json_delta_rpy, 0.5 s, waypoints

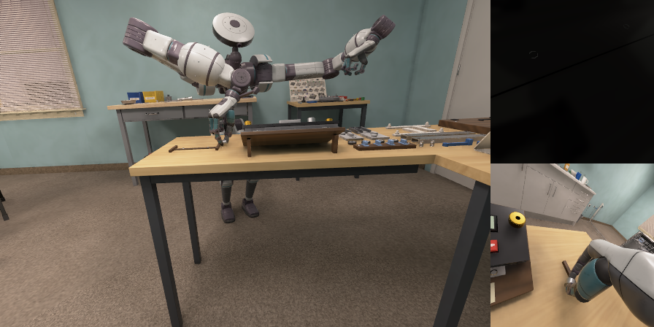R 712 -228 789, 2 -4 -100, 39 -92 4, 0, tips 22 44 153, 24 74 154, 9 54 86. L 521 570 1018, -1 0 -100, 33 94 0, 4, tips 25 -41 134, 26 -75 135, 9 -54 93. Base. Camera 1579 -406 969, -91 28 -31, 31 95 -5

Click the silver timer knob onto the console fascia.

{"right": {"position": {"x": -7.8, "y": 1.9, "z": 11.3}, "thumb": {"thumb_x": 2.1, "thumb_y": 15.2, "thumb_z": -5.0}, "index": {"index_x": 2.2, "index_y": -14.9, "index_z": -5.0}, "middle": {"middle_x": 0.0, "middle_y": 0.2, "middle_z": -6.3}}, "left": {"position": {"x": 0.0, "y": -0.1, "z": 0.0}, "thumb": {"thumb_x": -0.1, "thumb_y": 0.2, "thumb_z": 0.0}, "index": {"index_x": -0.4, "index_y": 0.0, "index_z": 0.0}, "middle": {"middle_x": 0.0, "middle_y": -0.6, "middle_z": -0.3}}}
